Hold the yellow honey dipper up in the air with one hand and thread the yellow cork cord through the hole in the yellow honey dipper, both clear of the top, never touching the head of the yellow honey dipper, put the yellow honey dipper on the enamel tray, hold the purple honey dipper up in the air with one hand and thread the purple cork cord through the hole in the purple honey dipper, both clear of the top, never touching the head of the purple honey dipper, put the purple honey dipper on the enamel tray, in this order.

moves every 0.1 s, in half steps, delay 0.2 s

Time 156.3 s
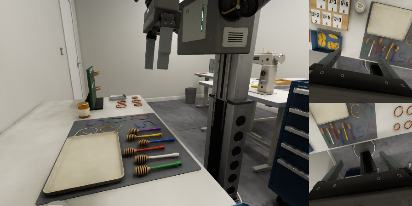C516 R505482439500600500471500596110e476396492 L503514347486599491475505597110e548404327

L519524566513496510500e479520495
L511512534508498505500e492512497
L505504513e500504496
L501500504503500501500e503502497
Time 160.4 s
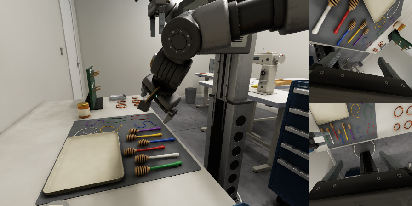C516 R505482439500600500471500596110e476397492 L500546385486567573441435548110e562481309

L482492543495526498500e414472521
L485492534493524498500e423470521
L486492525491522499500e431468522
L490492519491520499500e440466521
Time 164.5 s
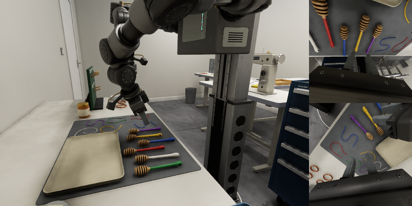C516 R471547427501600500460500408030e458454481 L494566400533588534471475593032e509473340

R472554489500594500500e506536489 L500514500495502498500
R472552489498594501500e505546496 L501512497495502498500
R472556489500594500500 L502514499495502498500
R473554491500592500500 L501512502496502500500
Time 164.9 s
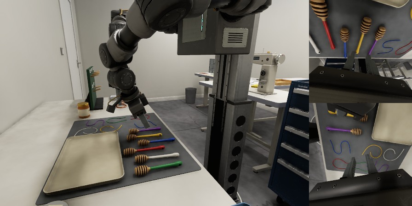C516 R465558425500600500411500454030e459463479 L494570400536589529473480594032e506474344

R473552491500588500500 L499510503496502500500
R477546492501580502500 L500508500496502500500
R482538492499566503500 L500506500497502499500
R485528495499550503500 L500506500497502499500
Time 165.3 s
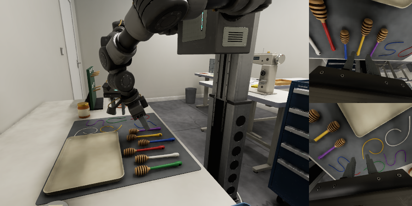C516 R460569423501600501401501515030e462475478 L494572400537589526474483595032e505475346

R490520497500534500500 L501506502
R495510498500518500500
hold
hold
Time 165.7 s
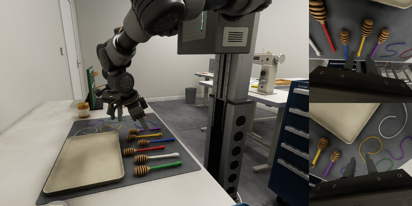C516 R458574423500600500409500540030e464479477 L494573400537589525475484595032e504475347

hold
R502512499500500500484 L508510503500500500490
R502528499498502501500 L513520506
R503538497498504501500 L518530508
R501538497 L516532509
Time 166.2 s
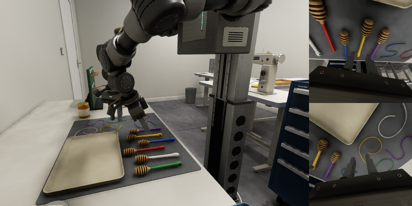C516 R458576422500600500409500542022e465481477 L495574401537589525475484595032e504477348

R502532499 L514530509
R503524501 L509524507
R500512500500500500500 L506512504
R500504500 L503504503
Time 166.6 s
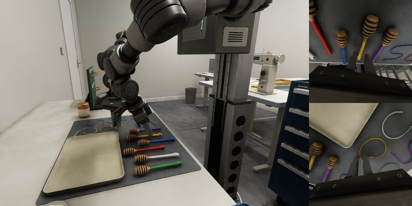C516 R458583422500600500410500543014e467486475 L498580402537589525475484595022e505482349

hold
L500500500
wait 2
R500502500 L500502500
R500504500 L500504500
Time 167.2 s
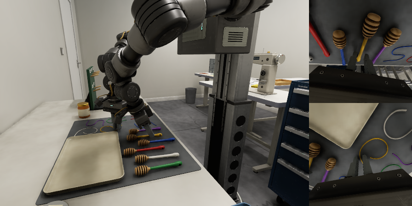C516 R458584422500600500410500543014e467486475 L498582403537589525475484595022e505482349

R500506500 L500506500
R500506500 L500506500
R500506500 L500506500
R500504500 L500506500
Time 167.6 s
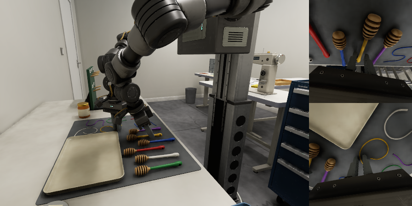C516 R458585422500600500410500543014e468487475 L498583403537589525475484595022e505483349

R500504500
R500504500 L501504502
R500506500 L501506502
R500500500 L500500500
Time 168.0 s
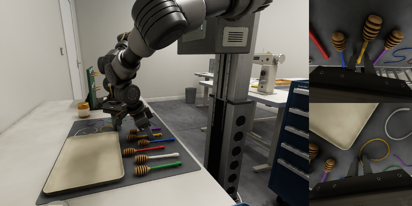C516 R458586422500600500410500543014e468487475 L498584403537589525475484595022e505484349

hold
hold
hold
hold
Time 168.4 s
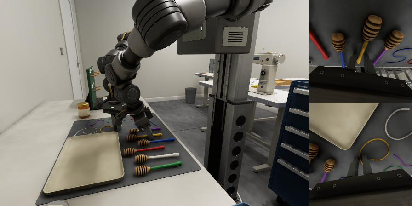C516 R458586422500600500410500543014e468487475 L498584403537589525475484595022e505484350

hold
R500500500500500500486 L500498500500500500478
hold
hold
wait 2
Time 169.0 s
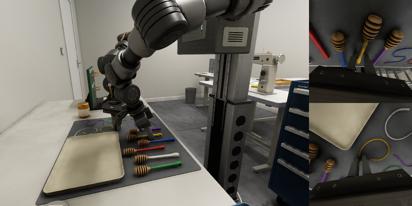C516 R458586422500600500410500543003e468487475 L498584403537589525475484595017e505484349

hold
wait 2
R501482502 L501484502
R500464500 L500464500500498500500
R497442499496504501500 L495444498503494501500
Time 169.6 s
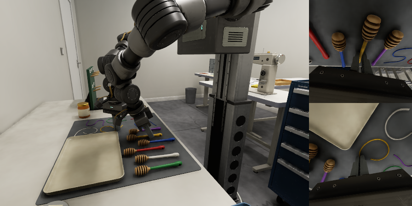C516 R458585422500600500410500543002e467487475 L498583403537589525475484595009e505483349

R499426496492510501500 L492432495508490503500
R493408488481520501500 L481428490516482509500
R488398481471530503500 L470428484523474515500
R482392477466538500500e457460572 L462428478528470517500e571472419
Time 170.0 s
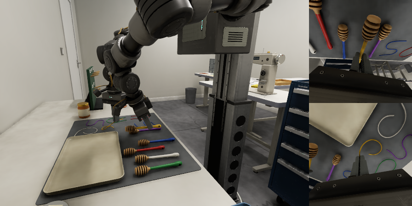C516 R457570421498600493413502549002e461480482 L496570402532589532468478592009e510476340

R480392471463538499500e466462567 L458430475530468516500e574474424
R475392464461538498500 L454432471530468516500
R470396460460538496500 L448434466530468516500
R463400454457540493500 L442434460532470516500
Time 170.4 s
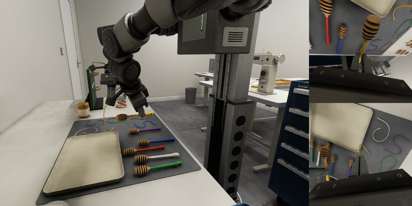C516 R453547415492595469429517569002e454472496 L487555397512583555453456577009e524471324

R459408449456538491500 L440438455531470514500
R453416445455536489500 L436440452533470513500
R450422442456534487500e497510525 L434442451533470513500
R446428437455532483500e501516513 L429446444533470513500
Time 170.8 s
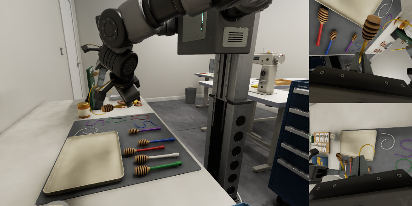C516 R445528405485582445451542576002e452472504 L475542388491569572444437553009e537471316

R444434432455530483500e505528507 L427448440535472512500
R438444428452530482500e509536495 L424452437535474512500
R434452425452528480500 L422454436535474512500e509542507
R431460422453524478500 L421458434535474512500e499554515
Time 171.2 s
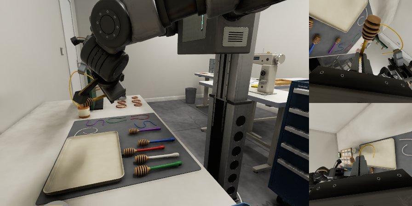C516 R434515393480566428471567569002e452474506 L462532378473551582442424528009e542474314

R436468424455520479500 L425464435534476510500e486558525
R459482428464516484500 L432472441531480509500e476548531
R486496437475512490500 L444478451527482509500e470540529
R507506452487506494500 L458482465520486507500e471528524
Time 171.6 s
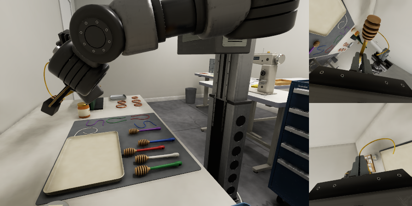C516 R420507376475542413494589544002e456483497 L444523363454525585446416495009e540485318

R516510468 L472486477512490504500e478516519
R516508485 L485492489
hold
L498500501500500500500
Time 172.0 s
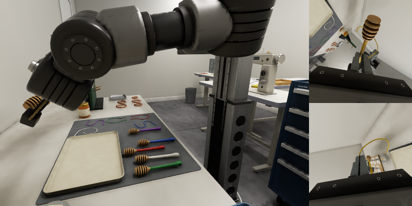C516 R422508369473537411498592539002e460486490 L437520357447514584449415483009e535489322

L501500502
hold
R500500500
R500500500
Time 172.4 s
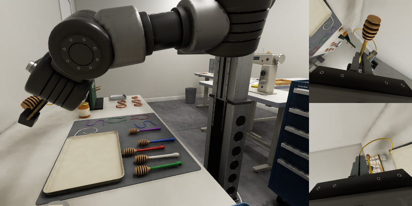C516 R422508369473537411498592539002e460486490 L437520357447514584449415483009e535489322

hold
hold
R502500499
R511508496503494501500
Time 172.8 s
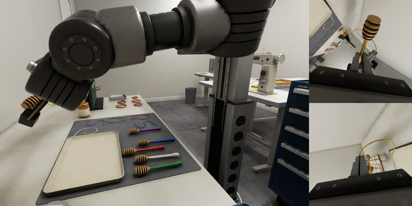C516 R422508369473537411498592539002e460486490 L437520357447514584449416483009e535489322

R521516492503488503500
R522516491503490503500
R519512495
R516506498
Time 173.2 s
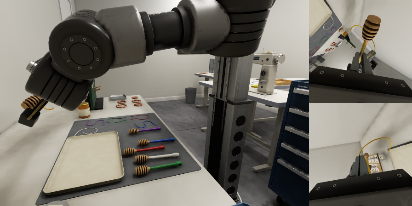C516 R425511367478539411494591541002e460486489 L437520357447514584449416483009e535489322

R514506499
R516508498
R520510497501500502500
R526510496501500508500
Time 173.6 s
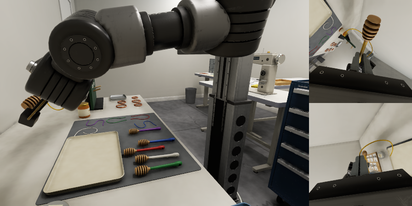C516 R428512367478539411494591541002e461488489 L437520357447514584449415483009e535489322

R531510497501500513500
R531508497500498517500
R525508497501498519500
R514504499502498512500
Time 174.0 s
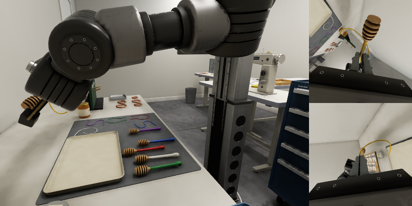C516 R434515366475538411486590542002e462491490 L437520357447514584449416483009e535489322

hold
R500498500501500502500
R500500500
hold
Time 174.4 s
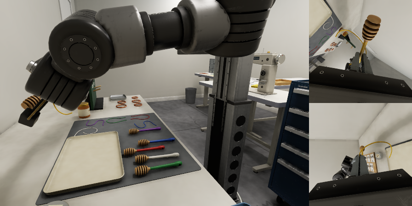C516 R436515365474537411481588543002e462492490 L437520357447514584449415483009e535489322

R500500500500500500535
hold
hold
hold
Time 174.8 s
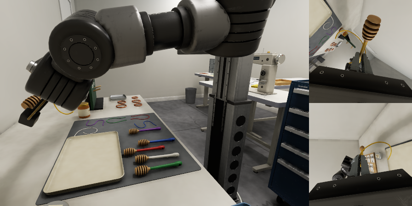C516 R436515365473537411481588543020e462492490 L437520357447514584449415483009e535489322

hold
hold
hold
R504500500500500504500
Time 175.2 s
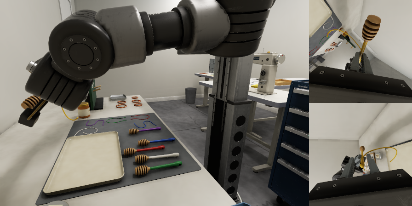C516 R436515365473537411481588543037e462492490 L437520357447514584449416483009e535489322

R511502500499500509500
R517504500501502514500
R519506499502502516500
R522508496502500516500e503504497
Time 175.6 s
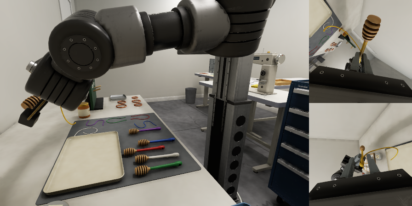C516 R437516365471536411476587543037e462493491 L437520357447514584449416483009e535489322

R527512492501500514500e506506493
R528514489500500511500e509510490
R527516487
R518512491
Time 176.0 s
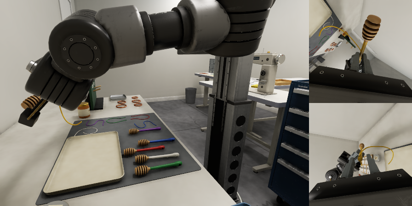C516 R442518364467534412467584544037e464495489 L437520357447514584449415483009e535489322

hold
hold
hold
hold
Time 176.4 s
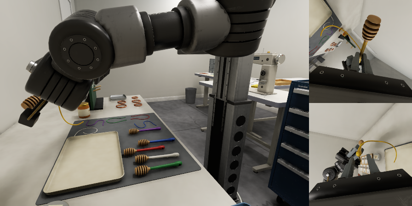C516 R445519362467534412467583544037e465496488 L437520357447514584449415483009e535489322

hold
R500500500500500500463
hold
hold
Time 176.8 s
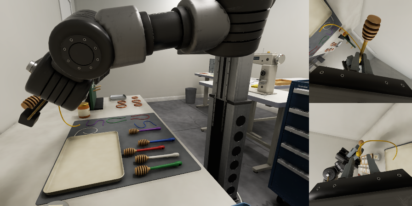C516 R445519362467534412467583544033e465496488 L437520357447514584449416483009e535489322

hold
hold
hold
hold
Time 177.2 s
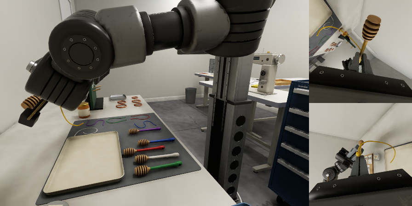C516 R444520362467534412467583544001e465496488 L437520357447514584449416483009e535489322

R513506499
R528514495
R545522493
R552524491500502500500e516520487
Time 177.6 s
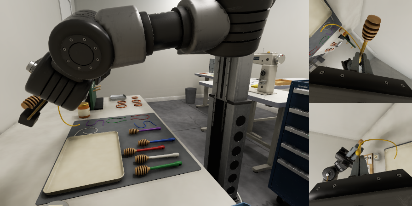C516 R447521362467534412467583544001e466497488 L437520357447514584449416483009e535489322

R558528490
R557528491
R549524494
R538516494
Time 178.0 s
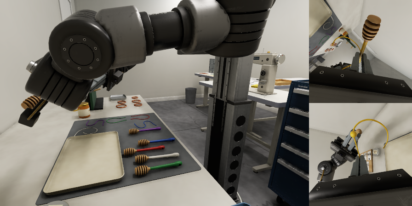C516 R458527360467534412467583544001e470503485 L437520357447514584449416483009e535489322

R522510496
R508504499
hold
hold
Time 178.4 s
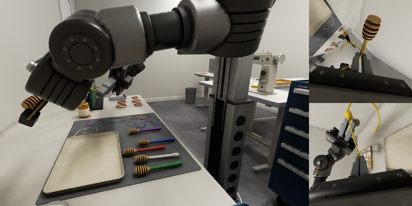C516 R463529359466534412467583544001e472505484 L437520357447514584449415483009e535489322

hold
hold
hold
hold
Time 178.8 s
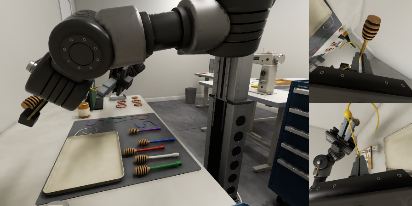C516 R464529359467534412467583544001e472505484 L437520357447514584449415483009e535489322

hold
hold
hold
hold
